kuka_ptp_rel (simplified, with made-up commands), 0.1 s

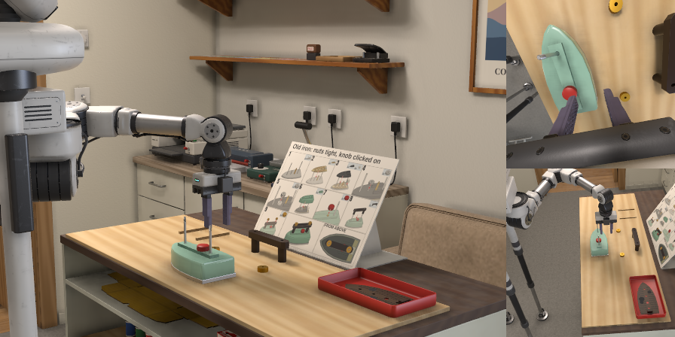R joints -65 100 88 116 79 87 38, 673 43 131, 0 -1 -100, 100 0 0, 43. Torso joints 660. Base. Camera -355 -1483 580, 59 79 -17, 80 -60 0

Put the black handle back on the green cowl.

PTP_REL {A1 2.40, A2 -0.21, A3 0.59, A4 -4.70, A5 0.19, A6 0.35, A7 2.32}
